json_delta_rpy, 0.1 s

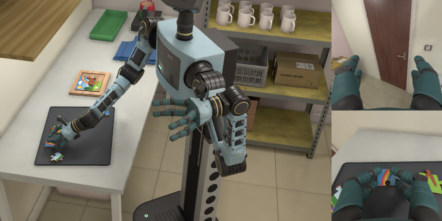R 558 -258 32, 74 -33 -59, -41 -91 0, 15, tips 19 -17 128, 19 13 127, -19 27 131, -19 -28 131. L 361 471 627, 99 -8 -7, -9 -99 -12, 112, tips 19 66 131, 19 -66 131, -19 -66 131, -19 66 131. Base. Camera 802 1316 1381, -37 -71 -60, -90 43 4

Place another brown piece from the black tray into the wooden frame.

{"right": {"position": {"x": -1.7, "y": -2.9, "z": 6.9}, "rotation": {"roll": 0.0, "pitch": 0.0, "yaw": -0.7}, "grip": 0.28, "thumb": {"thumb_x": 0.0, "thumb_y": -5.0, "thumb_z": 1.4}, "index": {"index_x": 0.0, "index_y": 8.3, "index_z": 2.4}, "middle": {"middle_x": 0.0, "middle_y": 7.9, "middle_z": 2.4}, "ring": {"ring_x": 0.0, "ring_y": -7.2, "ring_z": 2.4}}}
